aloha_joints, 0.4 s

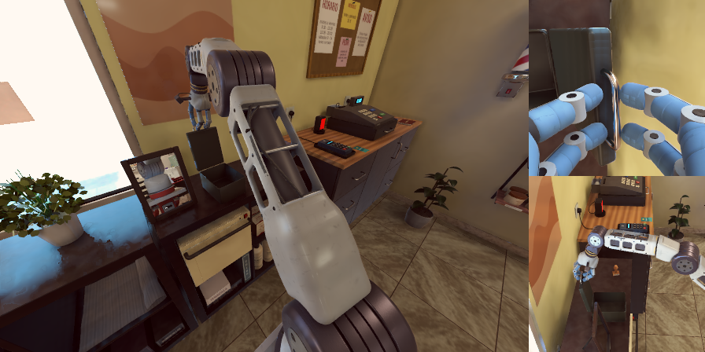R joints 11 44 46 6 69 -16, 1064 -125 290, 37 3 -93, 93 6 37, 12, tips 18 -18 146, 18 10 145, -18 11 145, -18 -16 147. Torso joints 408. Camera 282 134 519, 66 -52 -54, -62 -78 0
[0.191, 0.773, 0.797, 0.108, 1.205, -0.275, 0.10, 0.018, -0.018, 0.146, 0.018, 0.010, 0.145, -0.018, 0.011, 0.145, -0.018, -0.016, 0.147, 0.408]

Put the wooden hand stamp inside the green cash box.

[0.267, 0.648, 0.977, 0.163, 1.146, -0.290, 0.35, 0.018, -0.032, 0.147, 0.018, 0.029, 0.146, -0.018, 0.029, 0.146, -0.018, -0.029, 0.147, 0.408]
